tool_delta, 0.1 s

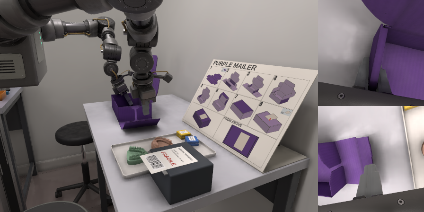R -48 238 711, 3 93 36, 36 32 -88, 0. L -157 308 1063, 41 90 14, 33 0 -94, 9. Base. Camera 330, 0 29 96, 100 0 0

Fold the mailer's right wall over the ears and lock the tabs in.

R492531532501507498500 L494498514500506500499 B500500500
